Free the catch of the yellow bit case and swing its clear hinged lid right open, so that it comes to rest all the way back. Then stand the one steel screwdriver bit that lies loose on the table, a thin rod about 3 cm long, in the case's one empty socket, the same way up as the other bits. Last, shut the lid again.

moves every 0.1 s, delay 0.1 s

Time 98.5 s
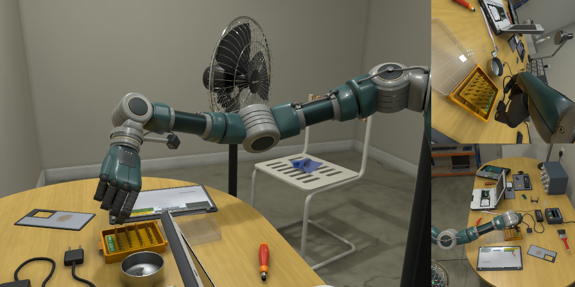C516 R453586418464592481536495407014t517527606i517567607m507544574r490540566l479539560e529559486

R550502519503500490500e507511544
R551503519503500491500
R550506519503500491500
R549509518503499491500
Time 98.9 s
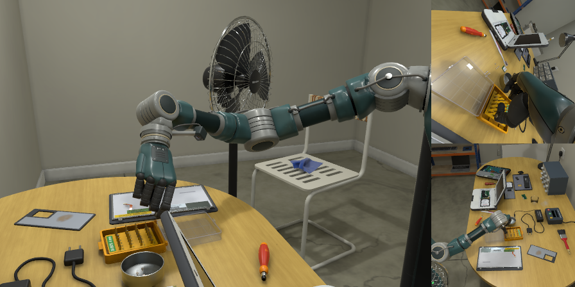C516 R472587425475596485535495406014t517526606i518567608m507544574r490540566l479539560e532564504

R549511518503499492500
R547511517503500493500
R536509514502500494500
R523505508
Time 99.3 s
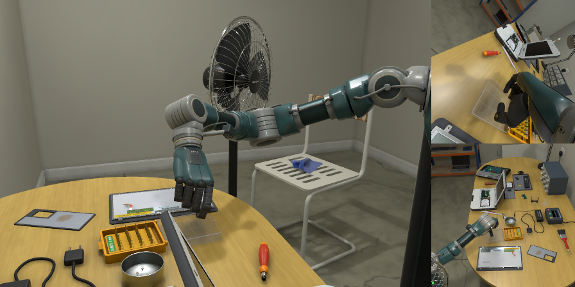C516 R491591431485598489535495406014t517526606i518567608m507544574r490540566l479539560e537566518

R510502504
hold
hold
hold
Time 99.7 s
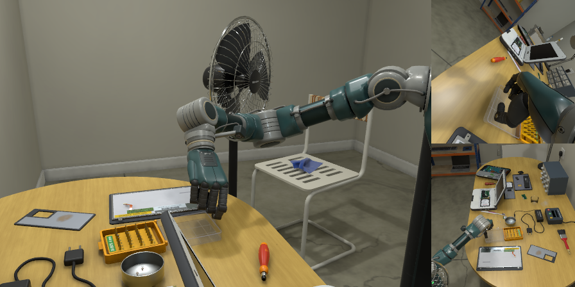C516 R497593434488599490535495407014t517526606i518567608m507544574r490540566l479539560e539569521

hold
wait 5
R505506501
R508512502t500503499i500497499l500500499
R507514502t500501500i500499500l501500500
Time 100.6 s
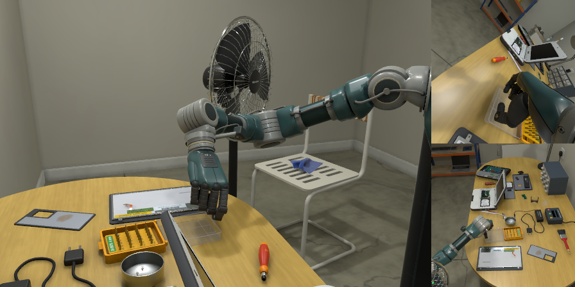C516 R498594434488599490535495407014t517526606i518567608m507544574r490540566l479539560e539569521

R503509502500500500500t500502499i500498499
R501506501t500500501i500500501
R501504500
hold
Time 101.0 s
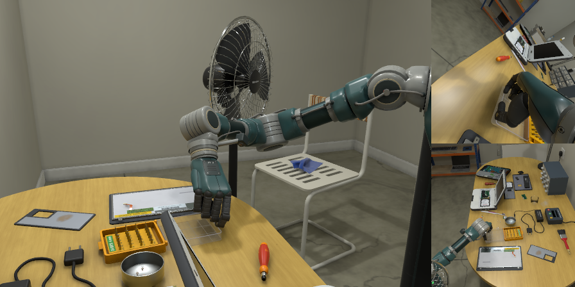C516 R499598434488599490535494407011t517529605i517566608m507544574r490540566l479539559e541572522

hold
hold
Rt500504501i500495500
hold
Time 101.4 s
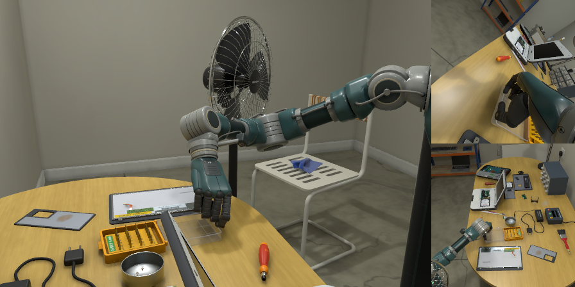C516 R499598434488599490535495407011t517529605i518566608m507544574r490540566l479539559e541571522

Ri500495500
Rt500498501i501495500
Ri500495500
Rt501500500i500498499
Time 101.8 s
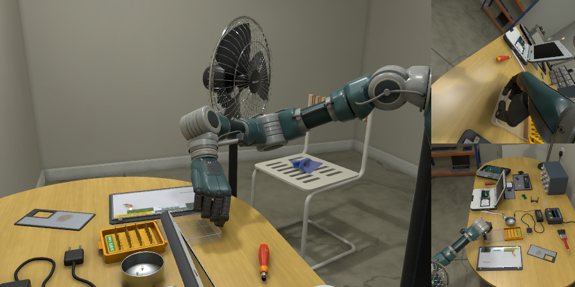C516 R499598434488599490535495407006t517531606i518559608m507544574r490540566l479539559e541571522

Rt501503499i501498498m500500498r500501498l500500498
Rm500500497r500500497
Rt500503500i500497499m500500497l500500497
R502502500t500503500i500496499m500500497r500500497
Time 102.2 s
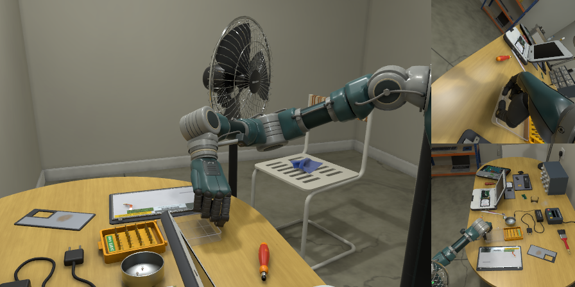C516 R499598434488599490535495407004t518532605i519559607m507544571r490540564l479539558e541572522

Rt500503499i500495498m500500497l500500498
Rt500504498i501494497m500500497r500501498l500501498
hold
Rt501505498i502493497m500500497r499501498l500501498
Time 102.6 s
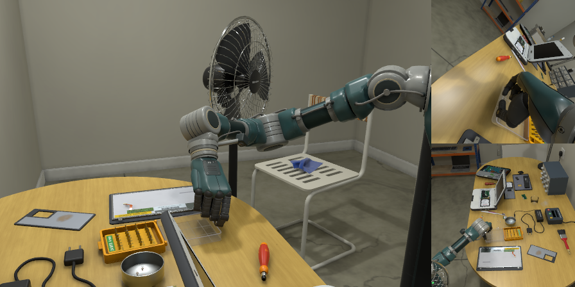C516 R499598434488599490535495407004t517533606i518559608m507544568r491541561l479540555e541572522

R501500500501500499500i501493497m500500497r499500497l500501498
R502497500501500497500t500504498r500501497
R504495501502500496500t500503498i501494497m500501498l500501498
R507492503502499494500t500503498m500501498r500501498
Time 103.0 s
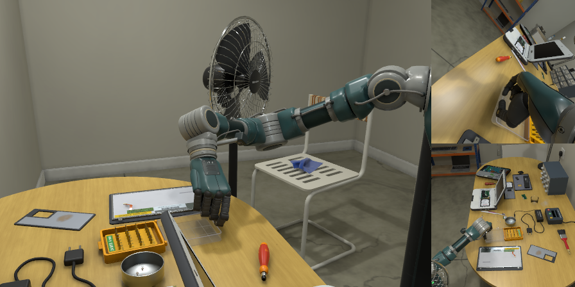C516 R499597434491599491535494407004t518533606i518559608m507544565r490541558l478541553e541571522

R513490507503499492500r499501498
R518490509504499489500t500502498i501495497l500500499
R521489510505498488500r500501499
R520487510506498487500
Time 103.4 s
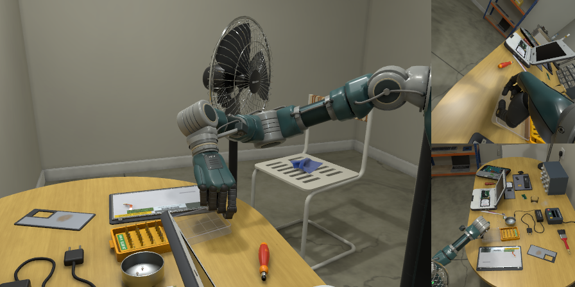C516 R505594437503600495536494407004t518533606i519559608m507545563r490542556l478542551e540569522

R516484508506498487500t500502499
R510482505505499487500i500495498
R502479501505499488500
R494476498505499489500
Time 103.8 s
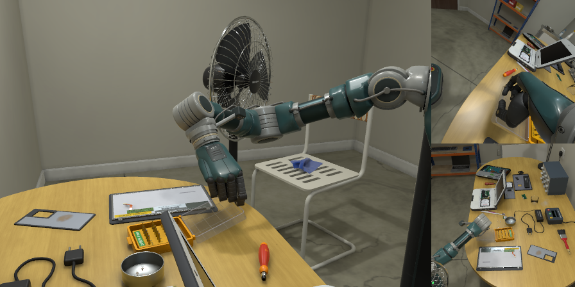C516 R511588440521598503537495407004t518533606i518559608m507545563r490543556l478542551e538565521

R486473495504499490500
R480473492504500490500
R476475490503500492500
R473478488503500493500e487487454
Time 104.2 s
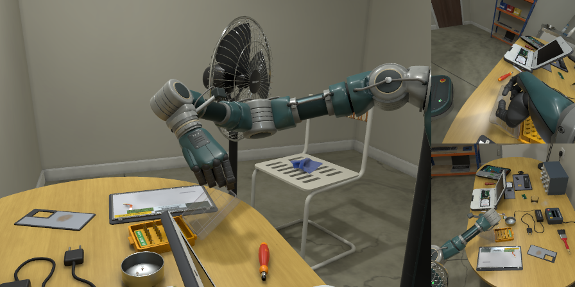C516 R505578438535593509537495407004t518533606i518559608m507545563r490543556l478542551e532559512

R471481487502500495500e488480455
R469484487e489477452
R469488487500500501500e493476452
R470493486499500504500
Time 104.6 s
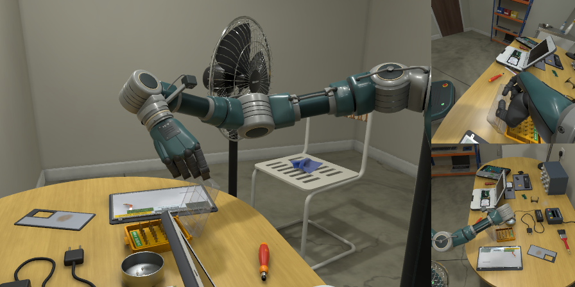C516 R493571433541590511537494407004t518533606i518559608m507545563r490543556l478542551e527552493

R471498487496500510500
R473502488494500516500
R477505491494501517500t499502498i501496498m500500501r500500501l501500501
R481507492495501515500
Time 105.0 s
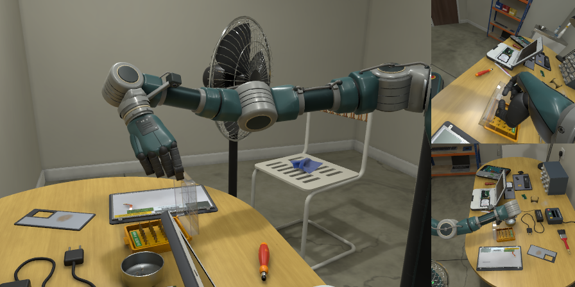C516 R480570428529596505537494407004t518533606i518559608m507545563r490543556l478542551e526544480

R488507495497500510500
R496505498498500505500
hold
hold
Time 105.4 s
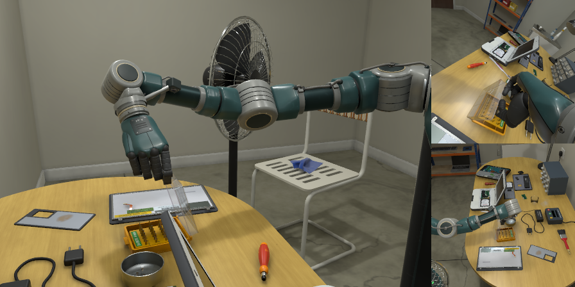C516 R475571426518598502537495407003t518534605i519559607m507545564r490543557l479542552e526543479

R500502500
R498502499499500503500
R494504497498500506500
R489508495496501509500
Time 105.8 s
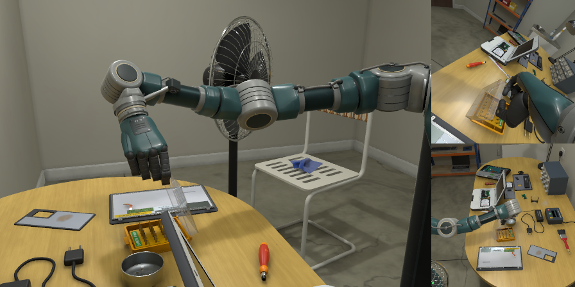C516 R474571425516599501537495407003t518534605i519559607m507545564r490543557l479542552e526542479

R484518493495501512500
R480527492494501514500
R481530493494500514500
R484528493494500512500
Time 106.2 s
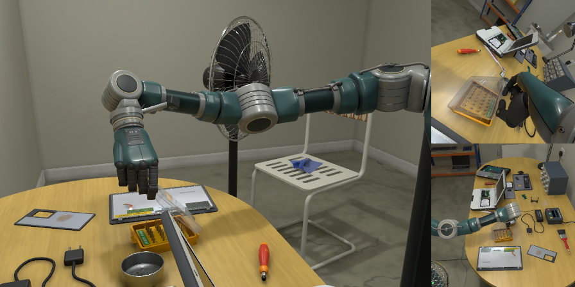C516 R466579422501600495537495407002t518534605i519557607m507545564r490543557l479542552e526545479

R488526494495501510500t500502500i500497500m500500501r500500501
R490525495496501509500
R493524497497500508500l500499501
R495521497497500507500t500501500r500499501
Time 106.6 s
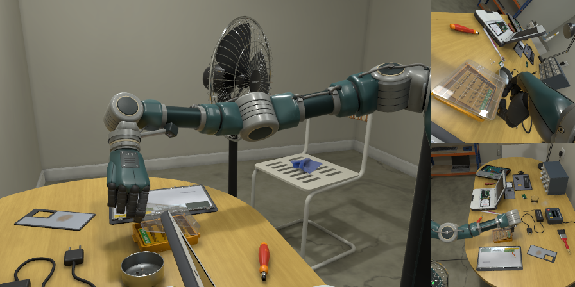C516 R460590420488599489537495407000t518536605i519554607m507545565r490543558l479542552e527550480

R494513497497500507500m500499502r500499501l500499501
R493502497497501507500m500500502r500499501l501500501
R497487499t500499501i499503501r500500502l500500502
R504477502500500500500t500495502i499508501m500500502r500498503l501498503
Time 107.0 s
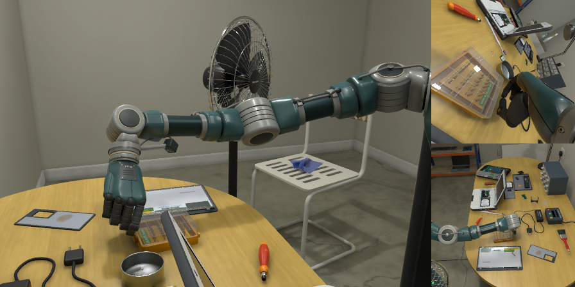C516 R456594418479597486537495407000t518537605i519553607m507544566r490542559l479541553e527553481

R514477506502499495500t500493502i499511501m500497505r500499506l501497504
R521486509504500491500t500493502m500498505l501498503
R520494509504500491500t500496500m499500506l500500502
R514497506502500494500r500500502
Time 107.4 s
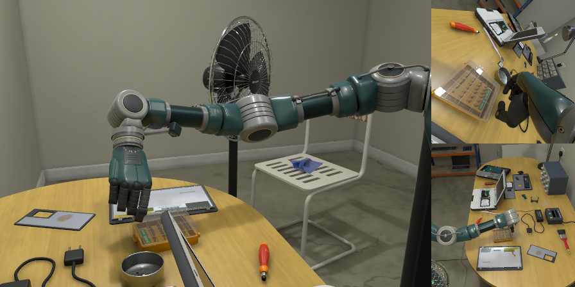C516 R462587421486598489537495407009t517529607i518564608m507542571r490540565l479538558e527552484

R508499503501500497500t500500499l500501501
hold
Rl500500501
Rl500500501
hold
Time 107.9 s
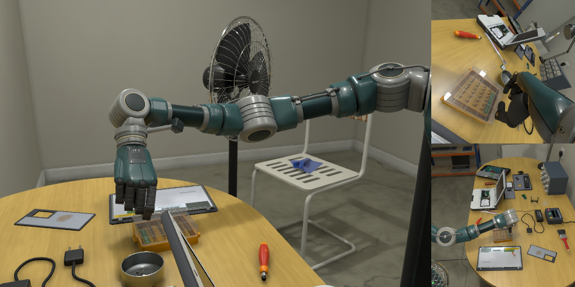C516 R464587422491599491537495407010t517529606i518565608m506543574r490540566l479539559e527552486

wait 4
R502507501
R502514502500499500500
R502516502
R501511501
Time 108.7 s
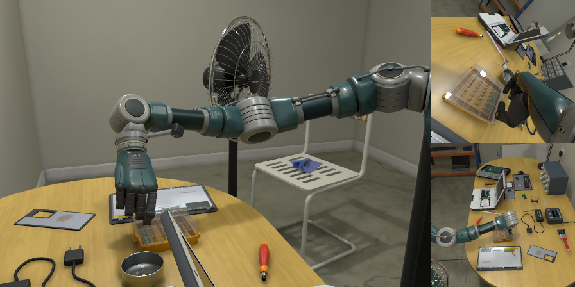C516 R464591422491599491538495407010t517529606i518565608m506543574r490540566l479539560e527553485

R502507501
R502505501
R502503501
Ri499500500
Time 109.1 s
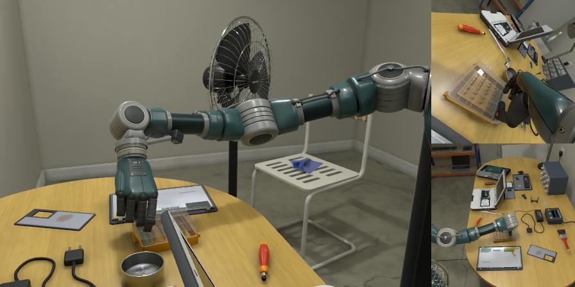C516 R464593422491599490538495408010t517529606i518565608m506543574r490540566l479539560e527555485

hold
Rt500499501
hold
hold
hold
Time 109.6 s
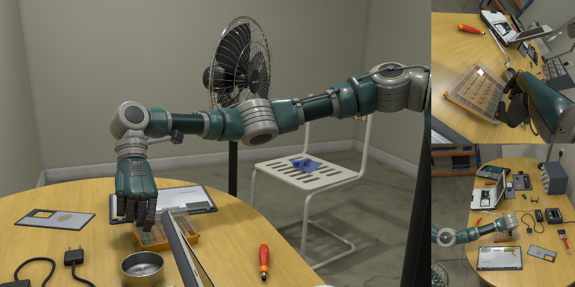C516 R464593422491599491538495408010t517529606i518565607m506543574r490540566l479539560e527555485

R502501500
R500501499499500501500t500499502
R497500499499500503500i500500501
R494500498498501505500
R491501497497501506500
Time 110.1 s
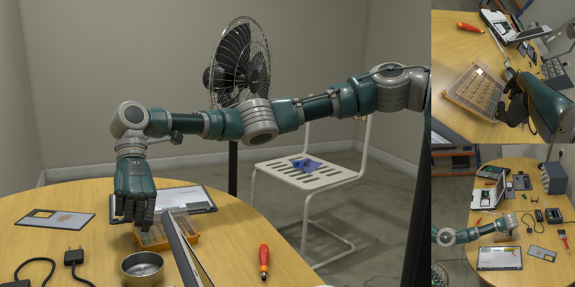C516 R463593422488599490538495408010t518529607i517565608m506543574r490540566l479539560e527555485

R489501496497500508500e499497498
R487501495497500508500t499498501i500500499
R487501496497501509500
R488499496496501508500t500500499
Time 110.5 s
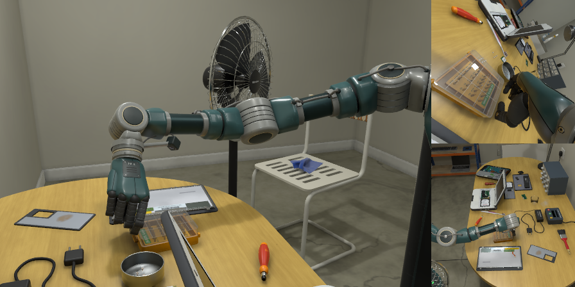C516 R457594420478597486537495407011t517528607i518565608m506543574r490540566l479539560e527554484

R490497497496500508500
R492497497497500506500
R495499497498500505500
R497499498499500504500
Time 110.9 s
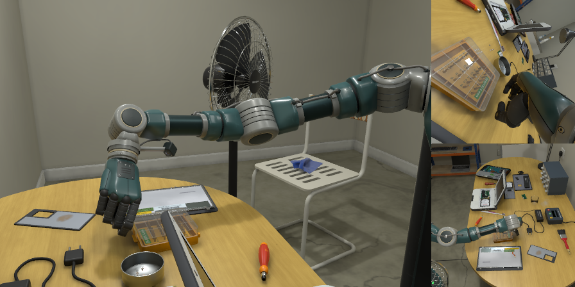C516 R452593418470594482537495407011t517529606i518565607m506543574r490540566l479539560e527554484

R499499499499500502500
hold
hold
hold
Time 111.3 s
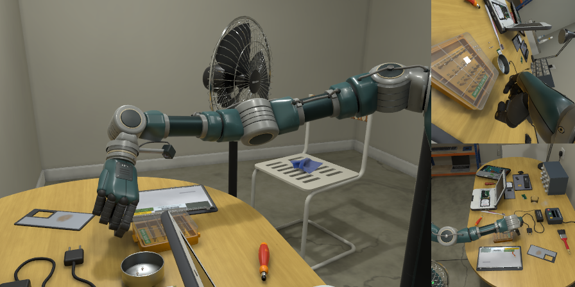C516 R451593417467593481538495407011t517529606i518565607m506543574r490540566l479539560e527554483

R506490503
R512481506501500500500
R526481511502501499500
R540488516502501497500
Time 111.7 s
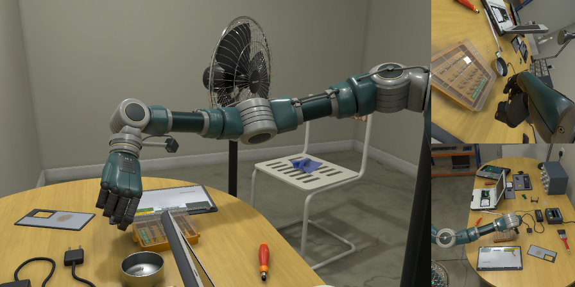C516 R453589419467593482537495407011t518529606i518565607m506543574r490540566l479539560e527554487

R550495519503500497500
R552497520503500496500
R552500519503500496500e508474554
R550502519503501496500e508455550
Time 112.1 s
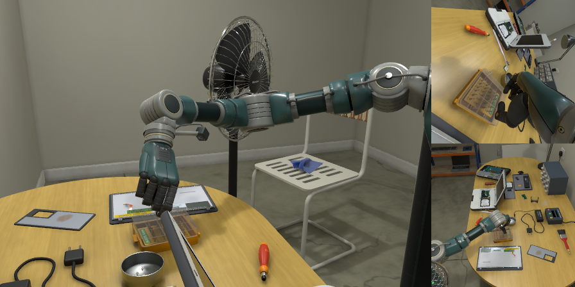C516 R472587426471595486536498407011t518529606i518565607m506543574r490540566l479539560e530554509

R547509518503501496500
R543518516502500496500
R528523510501500497500
R511522505
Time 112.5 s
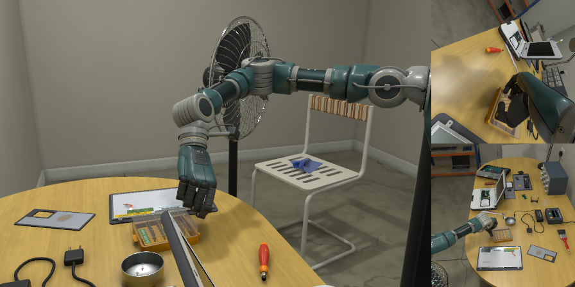C516 R491592432475596491536500407011t518529606i518565607m506543574r490540566l479539560e533530525

R498515500
R493506498
R490500496500500500500
R486499495
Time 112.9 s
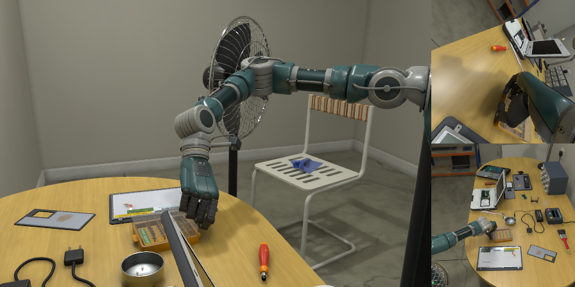C516 R490597432476597490536500407011t518529606i518565607m506543574r490540566l479539560e533531525

R482499494
R481499493
R481499492
R482499493
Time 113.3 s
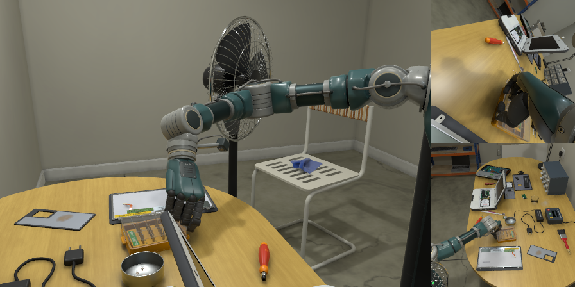C516 R482597429476597490536499407011t518529606i518565607m506543574r490540566l479539560e532547521

R485499494
R489499496
R493499497
R495498498
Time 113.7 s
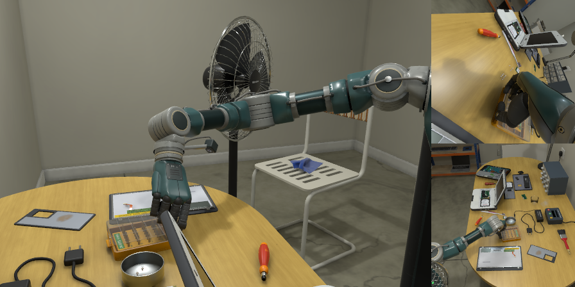C516 R476597427476597490536500407011t518529606i518565607m506543574r490540566l479539560e531554513

hold
R500499500
hold
hold
hold
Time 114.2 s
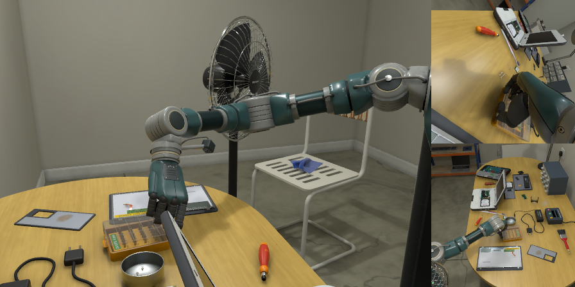C516 R475597426476597490536500407011t518529606i518565607m506543574r490540566l479539560e531555511

R504488501t499495500i499505500
R506475503500501500500t499490500i499510500
R510459505497504500500t498485504i498515504
R514452507495507499500t497484511i498515511
R517450508493510498500t498489510e505449533
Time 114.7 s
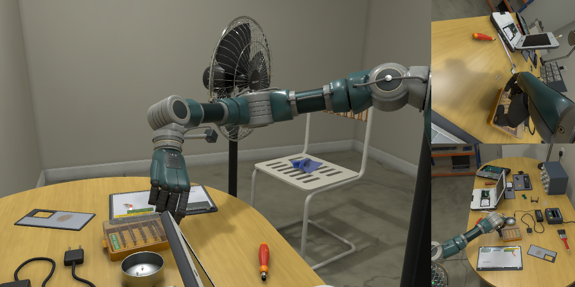C516 R477589427476597490534499406025t517519607i516575609m506543574r490540566l479539560e530551514

R519452507492511497500t498494506e509428533
R516463505493510498500e511432524
R511475504495507498500
R505489502497504499500t501500500
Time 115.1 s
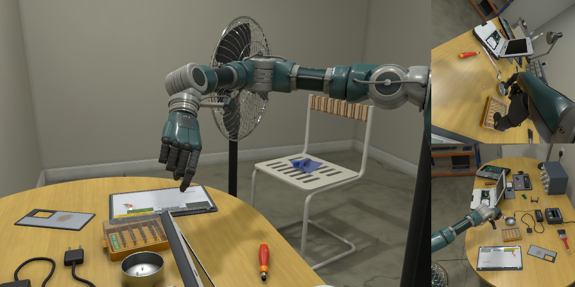C516 R483570429476596484521489403042t514508617i515585618m506543574r490540566l479539560e534526527

hold
hold
hold
hold
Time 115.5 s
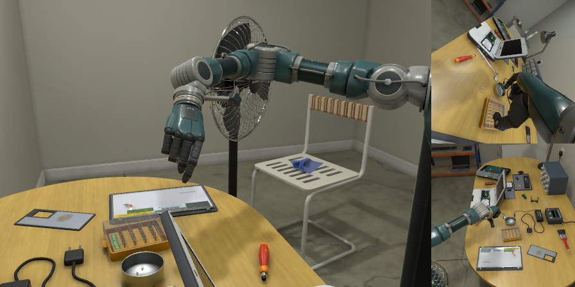C516 R484567430476596482517486402041t515508617i515585618m506543574r490540566l479539560e535521528

hold
hold
hold
hold
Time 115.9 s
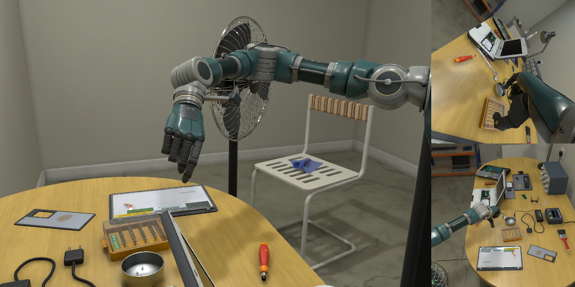C516 R484567430476596482517486402041t515508617i515585618m506543574r490540566l479539560e535521528

hold
hold
hold
hold
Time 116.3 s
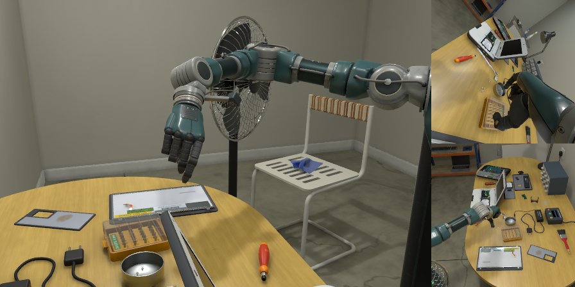C516 R484567430476596482517486402041t515508617i515585618m506543574r490540566l479539560e535521528

done
